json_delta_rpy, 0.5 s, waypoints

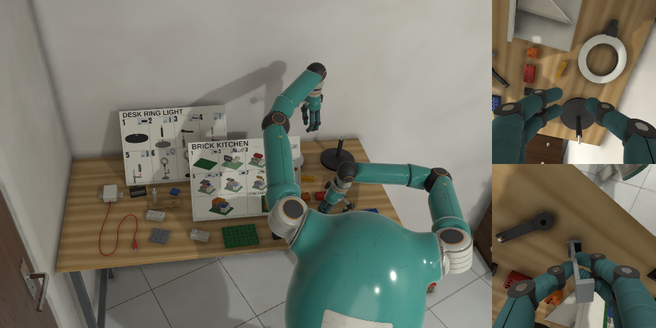R 381 118 69, 10 18 -98, -86 51 1, 0, tips 0 -7 145, 12 9 146, -12 9 146. L 640 243 256, -1 0 -100, 83 55 -1, 28, tips 0 23 145, 12 -22 147, -12 -22 146. Base. Camera -919 162 1416, 73 15 -67, 23 -97 3

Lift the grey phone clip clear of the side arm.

{"right": {"position": {"x": 0.2, "y": 0.0, "z": 19.7}, "thumb": {"thumb_x": 0.0, "thumb_y": 27.9, "thumb_z": -18.5}, "index": {"index_x": 0.0, "index_y": -22.2, "index_z": -12.1}, "middle": {"middle_x": 0.0, "middle_y": -22.1, "middle_z": -12.1}}, "left": {"position": {"x": 0.0, "y": 0.0, "z": 0.1}, "thumb": {"thumb_x": 0.0, "thumb_y": -0.6, "thumb_z": 0.2}, "index": {"index_x": 0.0, "index_y": 0.1, "index_z": 0.1}, "middle": {"middle_x": 0.0, "middle_y": -0.6, "middle_z": -0.1}}, "base": {"forward": 0.2, "left": 0.1, "turn_left": 0.0}}
